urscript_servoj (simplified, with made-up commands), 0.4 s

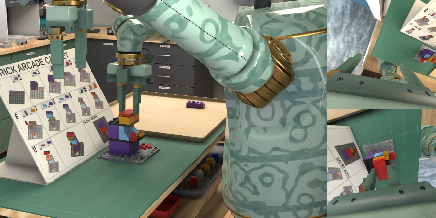R joints 98 43 -85 118 -124 111 139, 426 -153 130, 0 5 -100, -98 18 1, 31. L joints 142 44 -110 104 160 -116 94, 445 217 307, 0 0 -100, 0 -100 0, 110. Torso joints 290. Base. Camera 51 1220 499, 19 -95 -25, -98 -20 1
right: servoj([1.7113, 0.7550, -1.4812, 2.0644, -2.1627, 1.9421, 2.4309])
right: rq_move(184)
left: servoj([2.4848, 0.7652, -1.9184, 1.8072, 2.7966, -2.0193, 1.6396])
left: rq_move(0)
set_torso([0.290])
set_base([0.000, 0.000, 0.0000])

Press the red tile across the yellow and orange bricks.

right: servoj([1.6778, 0.7574, -1.4941, 2.0629, -2.1828, 1.9144, 2.4394])
right: rq_move(255)
left: servoj([2.4830, 0.7599, -1.9185, 1.7981, 2.7984, -2.0217, 1.6370])
set_torso([0.289])
set_base([0.000, 0.000, 0.0001])
